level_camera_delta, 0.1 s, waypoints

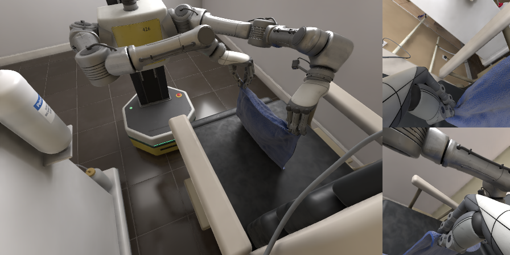R 180 477 579, 30 93 -20, 94 -32 -9, 0, tips 17 39 135, 25 55 136, 6 54 136, -11 51 132. L 297 476 351, 11 94 -33, 75 15 65, 0, tips 17 -42 135, 26 -54 136, 6 -55 137, -11 -51 131. Camera 1299, -4 79 61, 100 5 0

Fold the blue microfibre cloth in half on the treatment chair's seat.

R464544481503501498500t502519494i498489496m499492496r500502500 L462544481502501499500t502481494i497510495m500509495r500499500
